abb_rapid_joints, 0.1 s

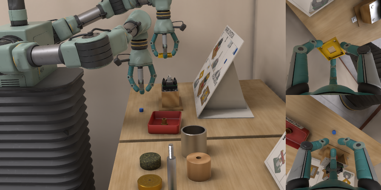R joints 95 24 -83 98 -126 121 120, 489 -77 89, 1 0 -100, -6 100 0, 28, tips 0 -22 146, 19 11 146, -19 11 147. L joints 113 30 -103 78 -108 114 -78, 564 196 161, 0 0 -100, 6 -100 0, 57, tips 0 29 146, 34 -20 147, -34 -21 147. Torso joints 243. Base. Camera 639 -1348 471, -11 95 -30, 99 10 -5
T_ROB_R: MoveAbsJ [95.4,23.6,-83.2,98.4,-126.0,121.3,120.2], vmax, fine, tool0;
T_ROB_R: g_MoveTo 27.9;
T_ROB_R: Set_thumb [0.0,-21.8,146.3];
T_ROB_R: Set_index [18.7,11.2,146.1];
T_ROB_R: Set_middle [-19.3,11.3,146.8];
T_ROB_L: MoveAbsJ [113.3,30.4,-102.8,78.3,-108.3,114.1,-77.8], vmax, fine, tool0;
T_ROB_L: g_MoveTo 56.7;
T_ROB_L: Set_thumb [0.0,29.2,146.4];
T_ROB_L: Set_index [34.2,-20.3,146.7];
T_ROB_L: Set_middle [-34.4,-20.6,146.6];
Set_torso [243.4];
Set_base [0.0,0.0,0.0];

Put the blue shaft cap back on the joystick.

T_ROB_R: MoveAbsJ [90.6,24.8,-84.0,101.4,-128.5,118.2,123.1], vmax, fine, tool0;
T_ROB_R: g_MoveTo 28.0;
T_ROB_R: Set_thumb [0.0,-21.9,146.3];
T_ROB_R: Set_index [19.4,11.2,146.0];
T_ROB_R: Set_middle [-19.4,11.2,146.7];
T_ROB_L: g_MoveTo 41.7;
T_ROB_L: Set_thumb [0.0,24.0,145.0];
T_ROB_L: Set_index [18.3,-15.1,142.7];
T_ROB_L: Set_middle [-18.5,-16.4,142.6];
Set_base [0.2,0.0,0.0];
